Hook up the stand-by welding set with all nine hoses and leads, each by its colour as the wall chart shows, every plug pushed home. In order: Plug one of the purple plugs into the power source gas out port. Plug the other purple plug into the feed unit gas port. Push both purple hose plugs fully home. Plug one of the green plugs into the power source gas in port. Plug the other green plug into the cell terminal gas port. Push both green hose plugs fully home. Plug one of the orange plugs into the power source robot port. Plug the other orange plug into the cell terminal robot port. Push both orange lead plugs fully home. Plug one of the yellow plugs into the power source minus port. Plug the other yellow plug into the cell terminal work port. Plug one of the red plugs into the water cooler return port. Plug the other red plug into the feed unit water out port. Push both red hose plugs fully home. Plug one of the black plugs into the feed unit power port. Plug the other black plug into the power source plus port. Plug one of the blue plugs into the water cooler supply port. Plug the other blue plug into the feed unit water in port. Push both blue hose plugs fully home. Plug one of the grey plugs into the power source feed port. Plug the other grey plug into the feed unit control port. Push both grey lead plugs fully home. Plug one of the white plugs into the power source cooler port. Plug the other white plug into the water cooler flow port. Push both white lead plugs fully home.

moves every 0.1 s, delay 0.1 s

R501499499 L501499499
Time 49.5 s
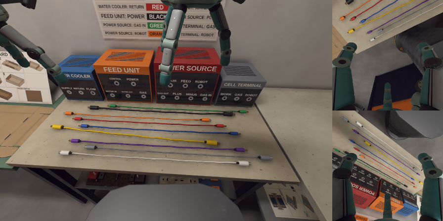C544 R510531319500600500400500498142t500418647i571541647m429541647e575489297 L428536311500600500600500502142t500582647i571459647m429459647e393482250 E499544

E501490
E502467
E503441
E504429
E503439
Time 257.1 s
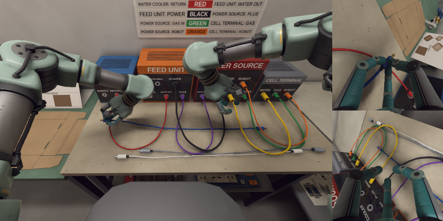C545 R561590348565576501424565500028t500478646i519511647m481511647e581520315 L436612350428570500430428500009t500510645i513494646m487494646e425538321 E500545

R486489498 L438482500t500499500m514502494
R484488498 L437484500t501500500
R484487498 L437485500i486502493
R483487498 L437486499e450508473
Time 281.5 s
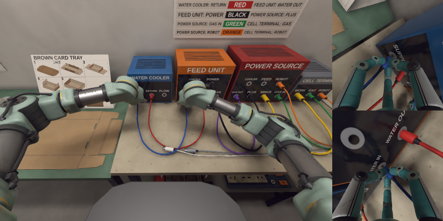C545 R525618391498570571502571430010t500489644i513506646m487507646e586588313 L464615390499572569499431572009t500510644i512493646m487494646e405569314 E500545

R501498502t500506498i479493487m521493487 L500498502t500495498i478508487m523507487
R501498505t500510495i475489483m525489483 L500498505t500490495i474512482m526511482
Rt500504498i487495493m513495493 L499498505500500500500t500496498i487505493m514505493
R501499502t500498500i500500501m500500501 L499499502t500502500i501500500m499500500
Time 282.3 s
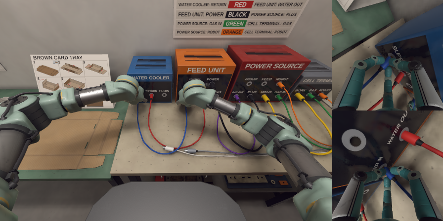C545 R525618391498570571502571430015t500487645i515507646m485508646e586588313 L464615391498572569499431572015t500512644i515492646m485492646e405568313 E500545

R501505484511501500500t500497500m499501500 L499506483513501500500t500504500
R500507482514501500500t500496502i501501501m499501501 L499507481516501500500t500505501m499499500
R500506484512501500500t500496502i501501501 L500507484514501500500
Rt500497502i501501501 Lt500503501m500499500
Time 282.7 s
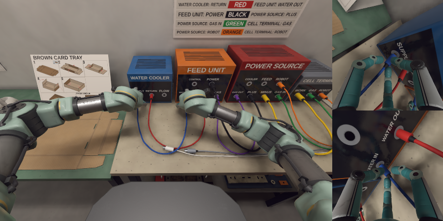C545 R526619388499562578501578438022t500483645i517509646m483509646e588592310 L464617387499563578499422563022t500518645i517491646m483491646e402573311 E500545

Ri500501500 Lt500502501
Ri499500500
Ri496498500m504498500 L500499498t500497501i497502501m504502501
Ri496498500 Lt500496500m504502500
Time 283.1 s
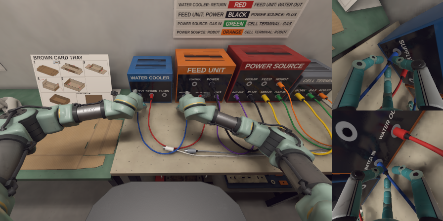C545 R526620386499558581501581442024t500480647i517510646m483510646e589595308 L464618385499559581499419559023t500520646i517491646m483490646e401576309 E500545

Ri496498500m504498500 Lt500501500i496502500m504502500
Ri496498500m504498500 Li495503500m505503500
Ri496498500m504498500 Li495503500m505502500
Ri496498500m504498500 Li495502500m505502500
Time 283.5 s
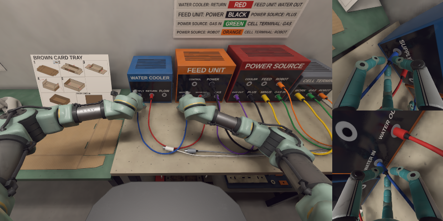C545 R526620386499558581501581442017t500480647i513507647m487507647e589595308 L464618385499559581499419559016t500520647i512493647m488493647e400576309 E500545

Rt500504498i497499498m502499498 Lt500492498i493504496m507504496
Rt500507497i494497496m505497496 Lt500486494i486508490m514508490
Lt500488496i490506493m511506493
Rt500507497i495497497m506497497 Lt500488495i488507492m512507492
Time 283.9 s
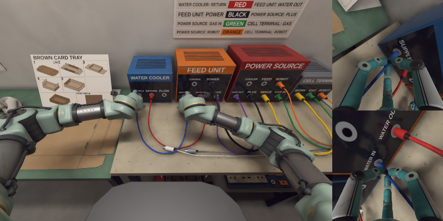C545 R526620386499558581501581442011t500482646i509505645m490506645e589595308 L464618385499558581499419558008t500518646i508496645m491495646e400576309 E500545

R500497499t500508497i494496497m507496497 L501498499t500486494i486508491m514509490
R500495501i493496496m508495496 L501496501t500485493i484509489m517510489
R500495504t500509497i492495496m508495496 L500495504t500483492i482511487m519511487
R500495508i491494495m509494495 L500495508t500482491i481511486m520512485
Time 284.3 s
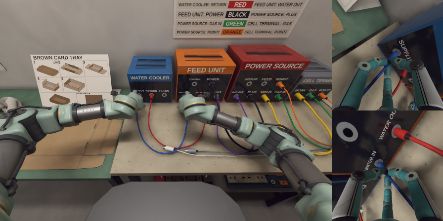C545 R526620386499558581501581442009t500483646i508505645m491506645e589595308 L464617386499558581499419558008t500516646i508495645m491495645e401576309 E500545

R500497511t500509496i490494494m510493494 L500497511
R501498514t500510495i489493493m511492493 L500498514t500481490i478513484m522514483
R501499514t500510495i488492492m512492492 L500499515t500482490
R501499514t500510495i487491492m514491492 L499499515
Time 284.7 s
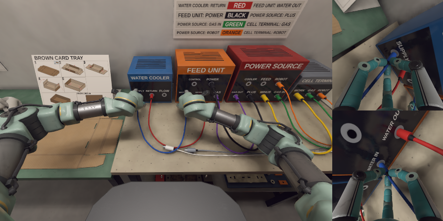C544 R525619390499559581501581441008t500486645i508507644m491507645e588594311 L464617389499559581499419559007t500513645i507494645m491493645e402576312 E500545

R502499514t500510495i486490491m514490491 L499499514i479514484
R502499513t500511495i485489491m515489491 L499499512
R501498511i484488490m516488490 L499498511
Rt500511495i483487489m517487489 L499498511
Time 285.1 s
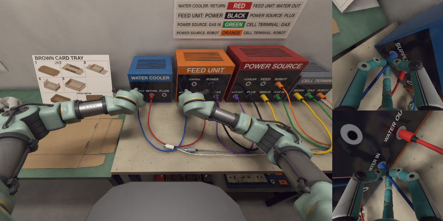C544 R525619391499559581501581441008t500488644i508508644m491508645e587594312 L464617391499559581499419559007t500512644i507493645m491492645e402575313 E500545

R501498511t500511494i482486488m518486488 L499498511
Rt500512494i482486487m519485487
Rt500513493i481485486m520485486
Ri480485485m521484485
